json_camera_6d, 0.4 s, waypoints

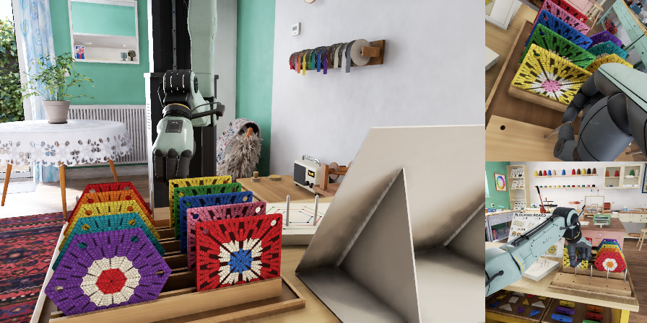R -132 67 752, -2 98 20, 2 20 -98, 0, tips 22 44 129, 25 66 131, 8 52 85, -13 49 76. Camera 304, 2 -98 -20
{"arm": {"position": [-0.132, 0.067, 0.752], "rotation": [1.000, 0.017, 0.025, 0.021, 0.199, -0.980], "gripper": 0.000, "thumb": [0.022, 0.044, 0.129], "index": [0.025, 0.066, 0.131], "middle": [0.008, 0.052, 0.085], "ring": [-0.013, 0.049, 0.076]}}

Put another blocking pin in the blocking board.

{"arm": {"position": [-0.119, -0.009, 0.737], "rotation": [0.999, 0.009, 0.049, 0.046, 0.204, -0.978], "gripper": 0.000, "thumb": [0.022, 0.046, 0.128], "index": [0.025, 0.064, 0.130], "middle": [0.008, 0.052, 0.085], "ring": [-0.013, 0.049, 0.076]}}
